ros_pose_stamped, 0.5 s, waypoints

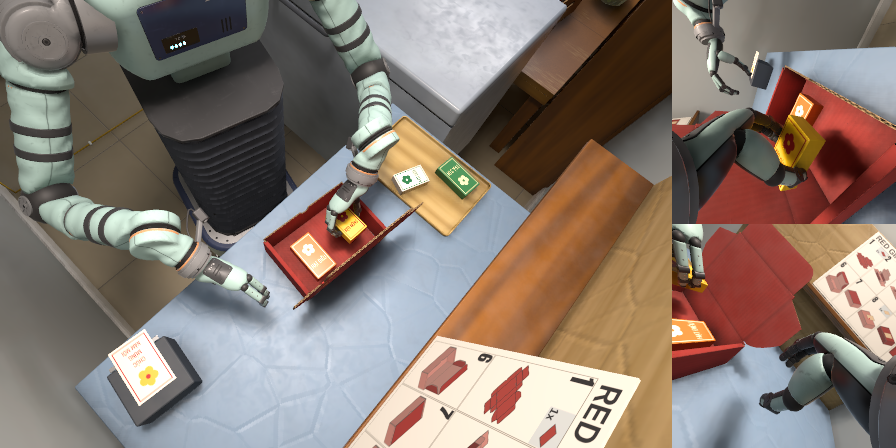R 542 -142 136, 32 19 -93, 80 48 37, 51, tips 12 7 104, 18 72 105, 3 72 105. L 499 105 91, 37 6 -93, -17 99 0, 45, tips 12 -10 104, 18 -68 105, 3 -67 105. Base. Camera 722 -144 903, -26 26 -93, 52 85 9
right_pose: {position: {x: 0.5417, y: -0.1416, z: 0.1360}, orientation: {x: 0.484, y: 0.854, z: 0.163, w: 0.096}}
right_gripper: {position: 0.0515}
right_thumb: {thumb_x: 0.0124, thumb_y: 0.0075, thumb_z: 0.1040}
right_index: {index_x: 0.0178, index_y: 0.0715, index_z: 0.1054}
right_middle: {middle_x: 0.0033, middle_y: 0.0716, middle_z: 0.1052}
left_pose: {position: {x: 0.4992, y: 0.1046, z: 0.0907}, orientation: {x: -0.084, y: 0.978, z: 0.016, w: 0.192}}
left_gripper: {position: 0.0450}
left_thumb: {thumb_x: 0.0122, thumb_y: -0.0097, thumb_z: 0.1042}
left_index: {index_x: 0.0178, index_y: -0.0676, index_z: 0.1051}
left_middle: {middle_x: 0.0032, middle_y: -0.0671, middle_z: 0.1054}
base: {forward: 0.0000, left: 0.0000, turn_left: 0.000}

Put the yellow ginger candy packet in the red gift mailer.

right_pose: {position: {x: 0.5415, y: -0.1413, z: 0.1361}, orientation: {x: 0.484, y: 0.854, z: 0.163, w: 0.096}}
right_gripper: {position: 0.0521}
right_thumb: {thumb_x: 0.0124, thumb_y: 0.0073, thumb_z: 0.1040}
right_index: {index_x: 0.0178, index_y: 0.0720, index_z: 0.1048}
right_middle: {middle_x: 0.0033, middle_y: 0.0719, middle_z: 0.1051}
left_pose: {position: {x: 0.4988, y: 0.1041, z: 0.0290}, orientation: {x: -0.083, y: 0.978, z: 0.016, w: 0.192}}
left_gripper: {position: 0.0303}
left_thumb: {thumb_x: 0.0123, thumb_y: -0.0246, thumb_z: 0.1023}
left_index: {index_x: 0.0176, index_y: -0.0590, index_z: 0.1042}
left_middle: {middle_x: 0.0034, middle_y: -0.0604, middle_z: 0.1035}
base: {forward: 0.0001, left: 0.0000, turn_left: 0.000}
